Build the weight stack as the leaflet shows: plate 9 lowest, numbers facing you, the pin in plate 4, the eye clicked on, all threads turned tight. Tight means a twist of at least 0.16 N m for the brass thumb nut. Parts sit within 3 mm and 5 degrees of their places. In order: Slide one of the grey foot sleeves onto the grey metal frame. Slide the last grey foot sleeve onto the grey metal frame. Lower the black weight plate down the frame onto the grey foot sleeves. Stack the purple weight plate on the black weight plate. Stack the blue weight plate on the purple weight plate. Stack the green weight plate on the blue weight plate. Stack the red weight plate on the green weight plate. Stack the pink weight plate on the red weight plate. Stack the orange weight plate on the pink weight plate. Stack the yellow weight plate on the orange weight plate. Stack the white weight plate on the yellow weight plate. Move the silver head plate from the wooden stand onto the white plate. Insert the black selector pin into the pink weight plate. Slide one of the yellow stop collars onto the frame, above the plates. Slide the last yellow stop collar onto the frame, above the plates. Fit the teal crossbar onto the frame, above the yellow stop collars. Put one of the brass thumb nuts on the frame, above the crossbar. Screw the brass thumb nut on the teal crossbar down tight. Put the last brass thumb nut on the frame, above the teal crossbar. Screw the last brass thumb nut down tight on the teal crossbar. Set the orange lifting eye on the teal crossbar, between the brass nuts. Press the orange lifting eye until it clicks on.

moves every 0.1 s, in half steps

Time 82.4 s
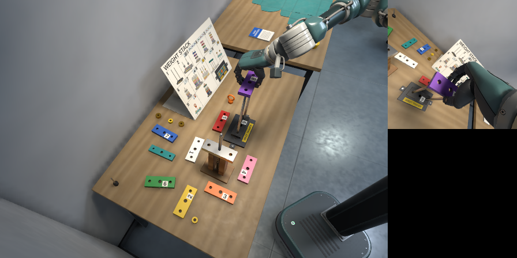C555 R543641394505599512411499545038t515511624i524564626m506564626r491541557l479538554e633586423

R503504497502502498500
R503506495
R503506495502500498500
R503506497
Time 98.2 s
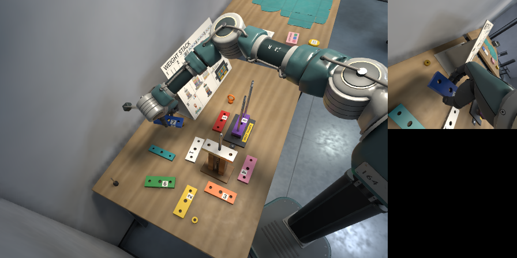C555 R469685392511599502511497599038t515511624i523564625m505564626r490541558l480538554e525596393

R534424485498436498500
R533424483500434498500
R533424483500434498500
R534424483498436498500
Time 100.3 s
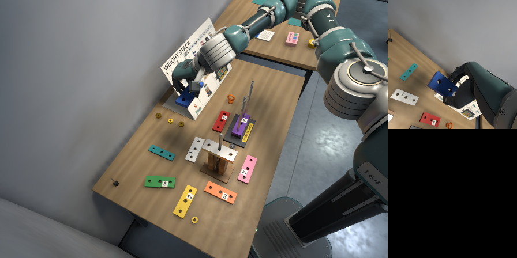C555 R492640384505599513411499546038t515511624i523564625m505564626r490541558l480538554e580580415

B460511499
B453514499
B448516499
B446516500
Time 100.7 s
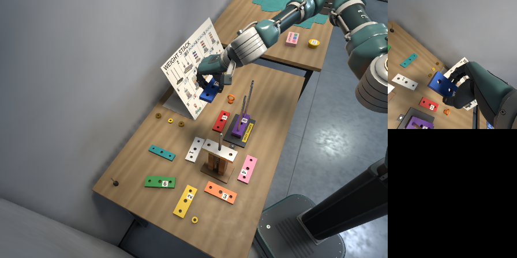C555 R513639388505599513411499545038t515511624i523564625m505564626r490541558l480538554e601580419

B447515500
B450514500
B456513499
B465510499
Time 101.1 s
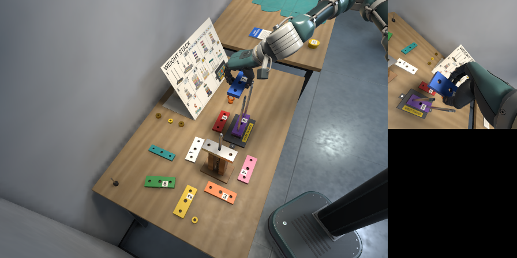C555 R536639393505599512411499545038t515511624i523564625m505563626r490541558l480538554e624580423

B475507500
B486504500
hold
hold
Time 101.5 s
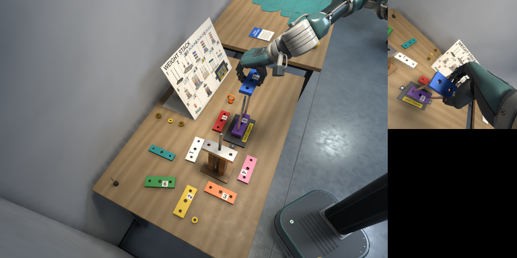C555 R544639394505599512411499545038t515511624i523564625m505563626r490541558l480538554e631580424

hold
hold
hold
hold
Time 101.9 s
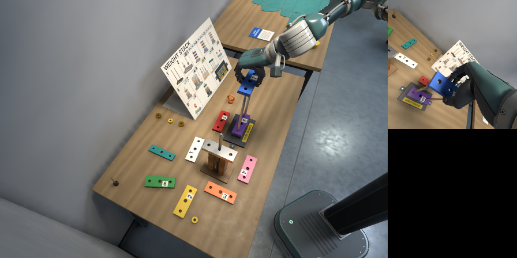C555 R543639394505599513411499545038t515511624i523564625m505564626r490541558l480538554e631580424

hold
hold
R502502498
R502506498
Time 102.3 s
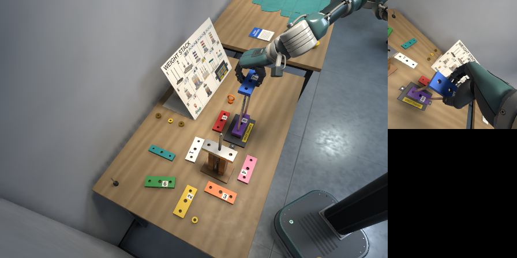C555 R543640394505599513411499545038t515511624i523564625m505564626r490541558l480538554e631580424

R502506500498500500500
R502504500
hold
hold
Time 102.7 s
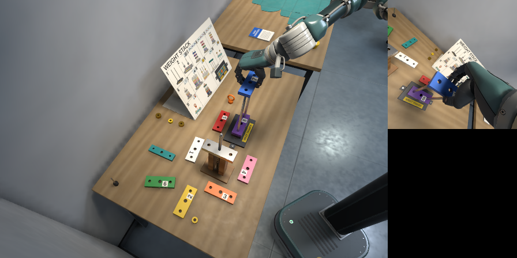C555 R543641394505599512411499545038t515511624i523564625m505564626r490541558l480538554e632580424

hold
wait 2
R499498496
hold
hold
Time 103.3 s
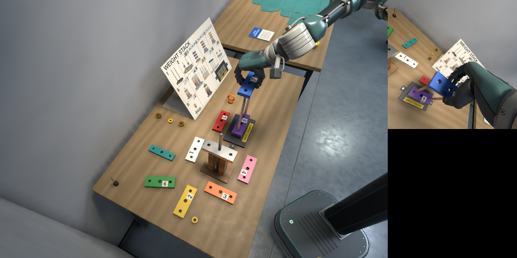C555 R543642394505599512411499545038t515511624i523564625m505564626r490541558l480538554e631580424

hold
hold
R502500498502498498500
R503504497
R503506497502496498500
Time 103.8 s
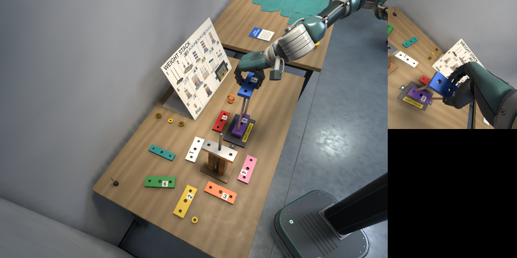C555 R543643394506599513410499544038t515511624i523564625m505564626r490541558l480538554e631580424

R503508497
R503506497
R503504497
R503504497
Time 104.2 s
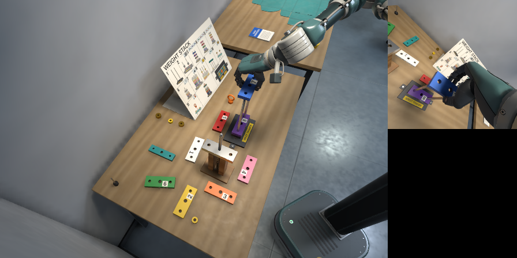C555 R543645394506599513410499543038t515511624i523564625m505564626r490541558l480538554e630580424

R502506498
R502506498
R500504498
R501500496
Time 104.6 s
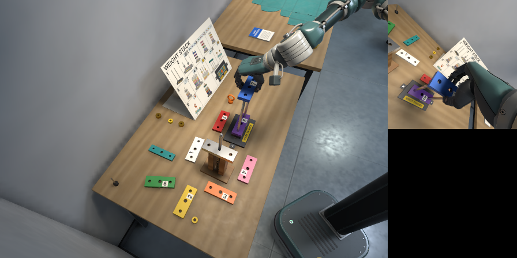C555 R543647394506599513410499543038t515511624i523564625m505564626r490541558l480538554e630580424

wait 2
R502496498
R502498498
R502510498
R500526498
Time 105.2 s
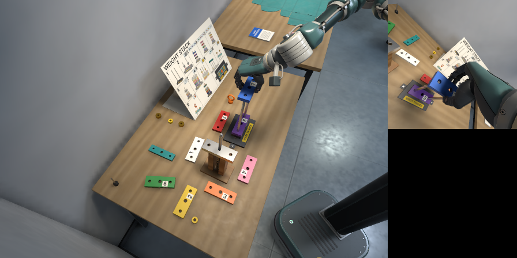C555 R544648394506599513410499543038t515511624i523564625m505564626r490541558l480538554e629580424

R500552498
R502574498
R503588497e462514496
R501592496e454518494
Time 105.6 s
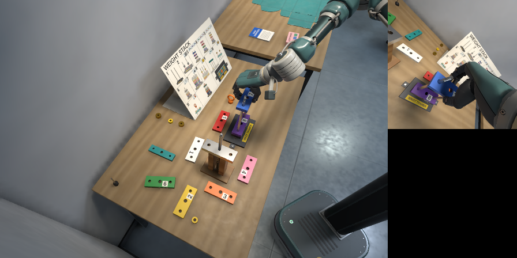C555 R544664394506599513410500543038t515511624i523564625m505563626r490541558l480538554e623581424

R500590498e452516494
R503590497e447518490
R503590497e441522487
R501586496
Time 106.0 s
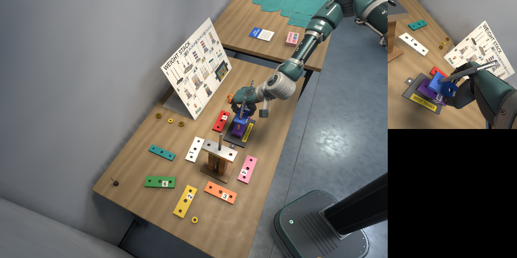C555 R544684394506599514410499543038t515511624i523564625m505563626r490541558l480538554e612585421

R501572496
R503558497
R503540497
R500522498
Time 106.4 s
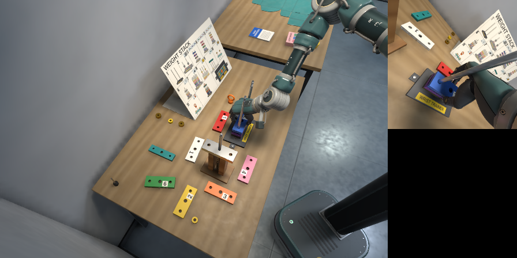C555 R544698394506599513410499543038t515511624i523564625m505563626r490541558l480538554e602588418

R502506498
hold
hold
R500498498
Rt500507499i500502499m500502499l499500500
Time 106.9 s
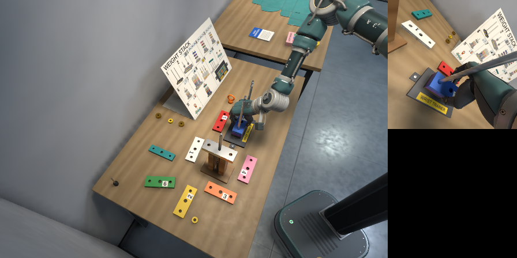C555 R544699394506599514410499543038t515510624i523564625m505563626r490541558l480538554e601589418

Rt502485499i500506499m500507499
Rt504485500m501506499
Rt505484499i500508500m501507499l501500500
R502500498502500500500t500493499i499505501m500504500
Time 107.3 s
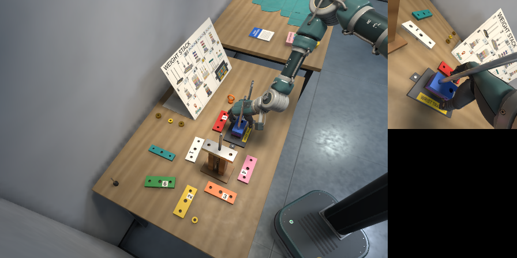C555 R544699394506599514410499543063t519494624i523572625m506572625r490541558l479538554e600589417

Rt497500500i499502501m499502501
Rt496504501
Rt498505501i499499500m499500500
Rt499504500
